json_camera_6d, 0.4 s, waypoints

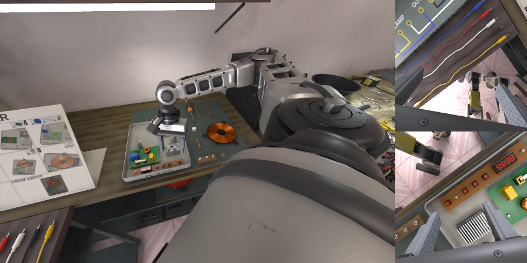R -94 66 489, -3 85 53, -99 -9 9, 65. L -468 209 81, 0 71 71, 62 -56 56, 110. Base. Head -52 45. Camera 1286, 0 -71 -71
{"right": {"position": [-0.094, 0.066, 0.489], "rotation": [-0.128, 0.518, -0.846, -0.991, -0.094, 0.092], "gripper": 0.065}, "left": {"position": [-0.468, 0.209, 0.081], "rotation": [-0.788, -0.434, 0.436, 0.616, -0.559, 0.556], "gripper": 0.110}, "base": [0.000, 0.000, 0.000], "head": [-0.908, 0.785]}

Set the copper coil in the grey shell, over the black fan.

{"right": {"position": [0.005, 0.029, 0.525], "rotation": [-0.455, 0.225, -0.861, -0.861, -0.358, 0.361], "gripper": 0.065}, "left": {"position": [-0.468, 0.209, 0.081], "rotation": [-0.788, -0.434, 0.436, 0.615, -0.558, 0.556], "gripper": 0.110}, "base": [0.000, 0.000, 0.000], "head": [-0.907, 0.785]}
